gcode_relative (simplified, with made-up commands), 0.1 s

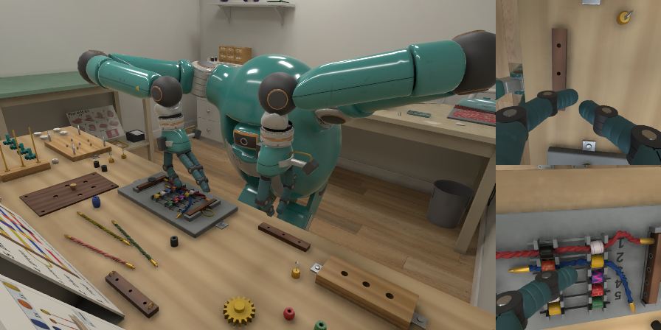R 381 -38 48, 0 14 -99, 0 99 14, 85, tips 0 -10 143, 12 82 143, -12 103 128. L 381 243 93, -7 0 -100, 100 0 -7, 48, tips 0 9 145, 12 -9 146, -12 -103 128. Base. Camera 851 517 434, -73 -54 -42, -60 80 4

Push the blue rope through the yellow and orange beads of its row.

T1 G91 G1 X1.4 Y-5.0 Z3.5 A0.0 B0.0 C0.0 S85.5
T2 G91 G1 X0.0 Y0.0 Z0.0 A0.0 B0.0 C0.0 S48.4
